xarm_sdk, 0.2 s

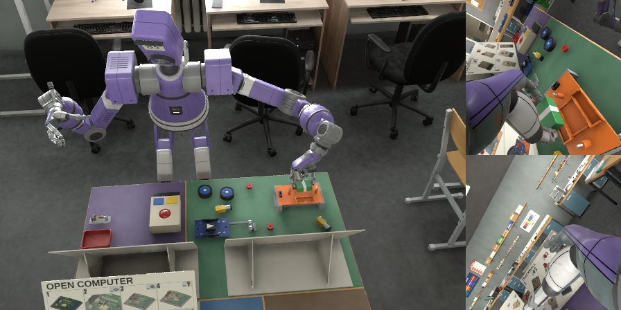R 348 -336 353, 50 87 3, 87 -50 -2, 96, tips 15 -12 123, 21 106 124, 4 106 125, -13 107 122. L 456 480 111, 37 9 -92, -7 100 7, 33, tips 15 -14 124, 15 -79 125, 6 -45 63, -10 -42 56. Base. Camera 1548 144 1363, -71 5 -70, 7 100 -1
right.set_servo_cartesian([348.1, -336.0, 353.0, -40.2, -87.9, -79.5])
right.set_gripper_position(850)
right.move_thumb(15.0, -12.0, 123.1)
right.move_index(21.1, 105.6, 124.2)
right.move_middle(4.0, 106.3, 125.3)
right.move_ring(-12.5, 106.7, 121.6)
left.set_servo_cartesian([456.4, 480.4, 110.6, 175.5, 21.9, -177.9])
left.set_gripper_position(294)
left.move_thumb(15.4, -13.6, 124.3)
left.move_index(15.3, -78.8, 125.5)
left.move_middle(6.2, -44.8, 62.8)
left.move_ring(-9.9, -42.2, 56.1)
base.move(0.0, 0.0, 0.0)

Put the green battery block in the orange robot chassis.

right.set_servo_cartesian([348.3, -336.1, 352.9, -40.9, -87.9, -78.8])
left.set_servo_cartesian([442.9, 485.6, 88.3, 175.0, 21.8, -181.3])
left.set_gripper_position(158)
left.move_thumb(16.3, -32.0, 121.4)
left.move_index(17.0, -60.0, 122.4)
left.move_middle(6.1, -44.8, 62.7)
left.move_ring(-9.9, -42.2, 56.0)
base.move(-0.2, 0.2, 0.0)
